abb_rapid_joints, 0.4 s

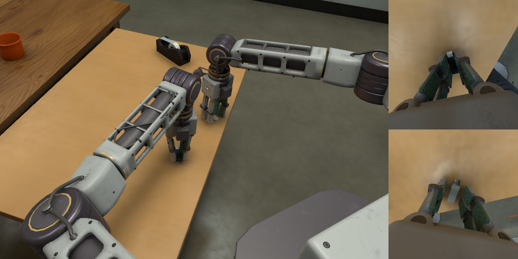R joints 79 24 -88 64 -98 82 -151, 699 -144 21, 0 0 -100, 19 -98 0, 40. L joints 65 22 -72 84 65 -95 41, 595 37 26, 1 1 -100, -29 -96 -1, 17. Torso joints 239. Camera 52 328 718, 61 -38 -70, -48 -88 6
T_ROB_R: MoveAbsJ [78.7,24.4,-88.3,63.7,-98.1,82.4,-151.3], vmax, fine, tool0;
T_ROB_R: g_MoveTo 39.6;
T_ROB_L: MoveAbsJ [64.7,21.5,-72.0,84.1,64.8,-95.2,40.8], vmax, fine, tool0;
T_ROB_L: g_MoveTo 17.4;
Set_torso [239.2];

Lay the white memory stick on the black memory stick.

T_ROB_R: MoveAbsJ [78.6,24.2,-88.3,63.3,-98.1,82.3,-151.5], vmax, fine, tool0;
T_ROB_R: g_MoveTo 0.0;
T_ROB_L: MoveAbsJ [64.4,21.5,-72.1,84.0,64.7,-94.9,40.8], vmax, fine, tool0;
T_ROB_L: g_MoveTo 0.4;
